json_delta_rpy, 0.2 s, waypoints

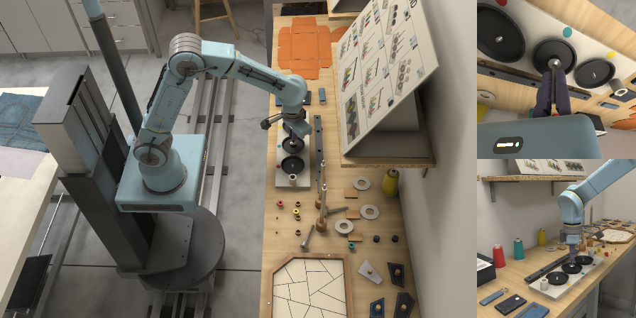R 524 42 73, 0 0 -100, -59 81 0, 7. Base. Camera 535 -960 1169, -13 63 -77, 99 8 -10

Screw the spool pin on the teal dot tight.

{"arm": {"position": {"x": 1.5, "y": 1.2, "z": 0.0}, "rotation": {"roll": 0.4, "pitch": -0.3, "yaw": -27.0}, "grip": 0.00}, "base": {"forward": 0.0, "left": 0.2, "turn_left": 0.0}}
